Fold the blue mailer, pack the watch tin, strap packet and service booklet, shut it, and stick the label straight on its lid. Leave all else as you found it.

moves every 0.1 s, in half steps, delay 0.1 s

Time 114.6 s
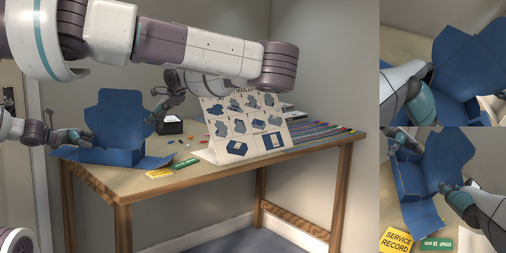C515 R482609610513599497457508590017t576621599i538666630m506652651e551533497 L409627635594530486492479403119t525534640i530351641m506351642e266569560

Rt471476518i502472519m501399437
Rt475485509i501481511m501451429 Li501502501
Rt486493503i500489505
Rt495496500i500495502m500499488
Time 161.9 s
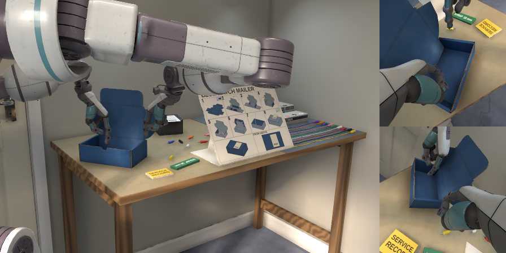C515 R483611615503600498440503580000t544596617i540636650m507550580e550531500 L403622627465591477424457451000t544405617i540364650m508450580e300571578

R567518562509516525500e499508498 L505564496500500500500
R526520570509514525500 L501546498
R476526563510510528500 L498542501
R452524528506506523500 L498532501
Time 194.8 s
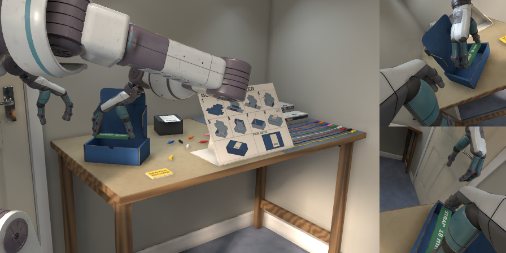C515 R428612624500600500402500520119t521485651i530630653m505631654e529547538 L372598626500600500430500429074t521489653i530395655m506394655e243560577

hold
hold
hold
R499502503
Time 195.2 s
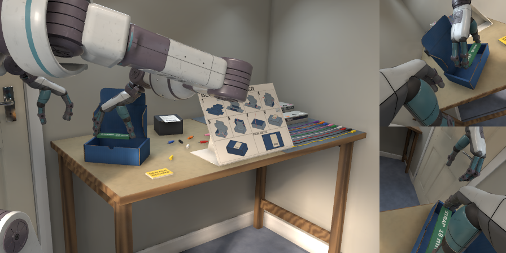C515 R428612623500600500402500520119t521485651i530630653m505631654e529547538 L372598625500600500430500429074t521489653i530395655m506394655e243560577

hold
R500500500
hold
hold
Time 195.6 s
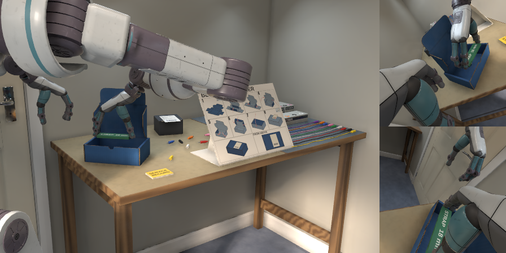C515 R428612623500600500402500520119t521485651i530630653m505631654e529547538 L372598625500600500430500429074t521489653i530395655m506394655e243560577

R501542513
R501584523e479532513
R501602517e477538512
R502588510
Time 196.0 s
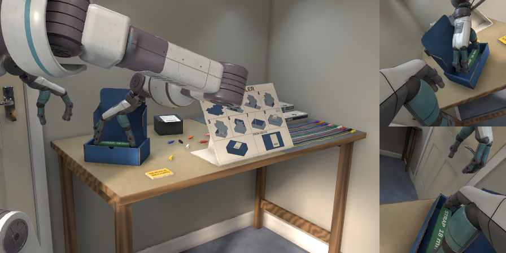C515 R429626627500600500402500520119t521485651i530630653m505631654e525552540 L372598625500600500430500429074t521489653i530395655m506394655e243561577

R500568500t500511503
R498544496
R500520500
hold
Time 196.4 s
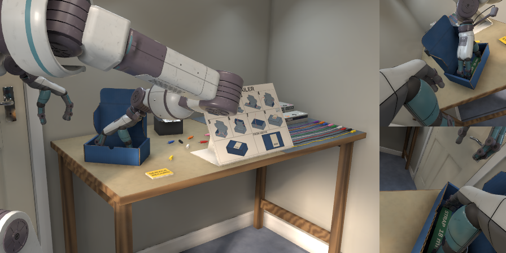C515 R428636627499600501402499520119t521486652i530630653m506631654e523557539 L372597625500600500430500429074t521489653i530395655m506394655e243560577

hold
hold
Rt500508503i499494502
R500506500498500496500t500503501i500498501m500499500
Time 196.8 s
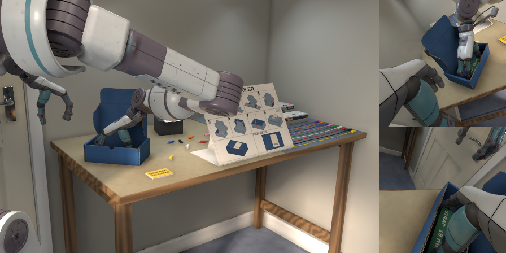C515 R428636627498600501402498520119t521485651i530630653m506631654e523558539 L372598625500600500430500429074t521489653i530395655m506394655e243560577

Rt500500499i500501500m500501500
Ri500501499
Rt500500499i500501499m500502499
Rt500499499i500501499m500502499
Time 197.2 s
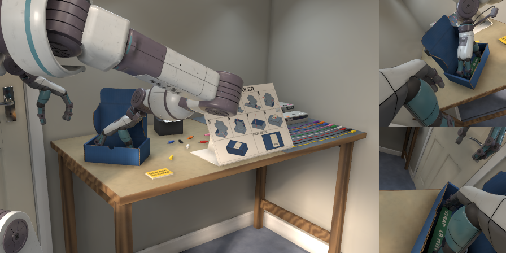C515 R429636627499600501402499520119t521483650i530632652m506632653e523558539 L372598625500600500430500429074t521489653i530395655m506394655e243560577

Rt500497499i500503498m500504498
R499504498t500494497i500506496m499507497
Rt500496498i500505497m499508497
Rm499507497
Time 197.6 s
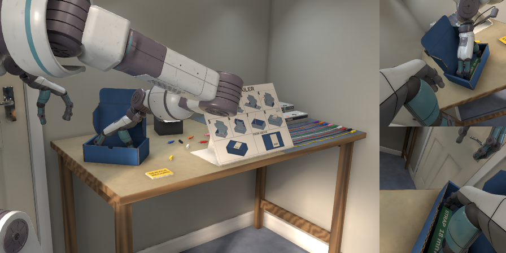C515 R428637627500600500402500520119t521478647i530637649m505640649e523558539 L372598625500600500430500429074t521489653i530395655m506394655e243560577

hold
Rm500499500
Rm501497501
R500496500
R500488500m500498501
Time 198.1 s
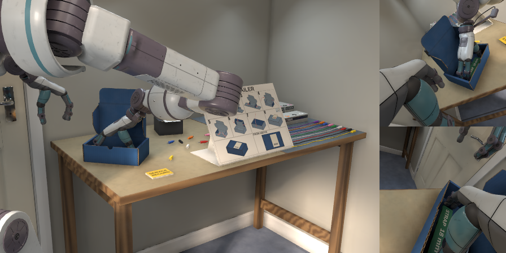C515 R428637627500600500402500520119t521478647i530637649m506640649e523557540 L372598625500600500430500429074t521489653i530395655m506394655e243560577

R500460500
R500432500e514468503
R501418497e517460504
R500420494e515464500
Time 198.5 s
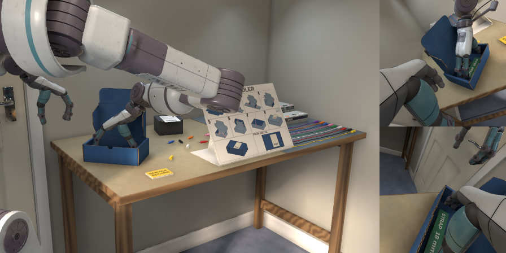C515 R429626627500600501402500520119t521478647i530637649m506638650e526551540 L372598625500600500430500429074t521489653i530395655m506394655e243560577

R497422488e516466498
R498426484
R499456487
hold
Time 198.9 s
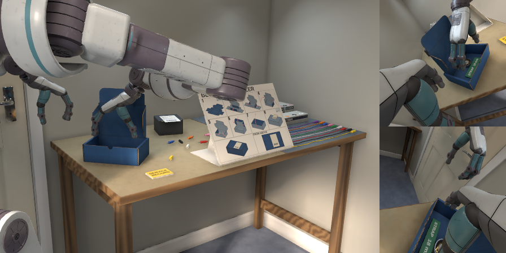C515 R428610624500600501402500520119t521478647i530637649m506638650e529545539 L372598625500600500430500429074t521489653i530395655m506394655e243560577

R500502500
hold
hold
Rt500501501i498499501m500491501
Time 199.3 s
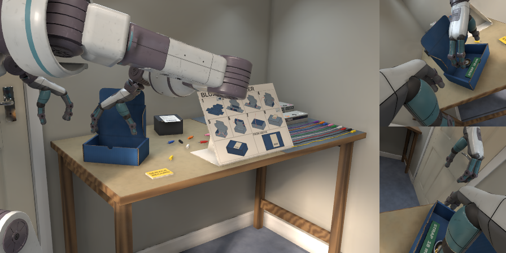C515 R428610624500600500402500520119t521478647i530637649m506638650e529546539 L372598625500600500430500429074t521489653i530395655m506394655e243561577

Rt500503502i496497502m500460497
Rt500506503i493494503m501432475
Rt500507503i493493503m503432449
Rt500506503m503460454
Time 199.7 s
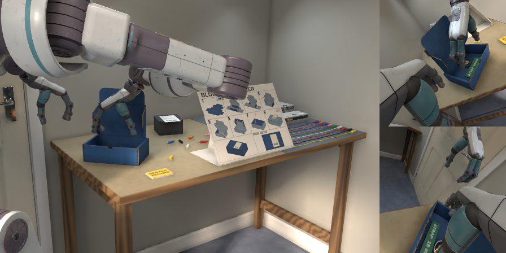C515 R428610624500600500402500520097t521483650i523633652m507569625e529546539 L372598625500600500430500429074t521489653i530395655m506394655e243560577

Rm502485470
Rt500501501
Rm500499494
R505500496t500506502i500498501
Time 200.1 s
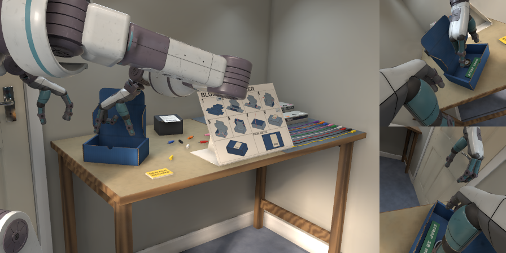C515 R428610624500600500402500520086t521486652i521630653m509554595e529546539 L372598625500600500430500429074t521489653i530395655m506394655e243561577

R537502478500506500500t500510502i500495502
R572504460500512500500t500512501i500492502
R587504449500514500500t500511500i500490501
R582502451500518500500i500490500e544472413
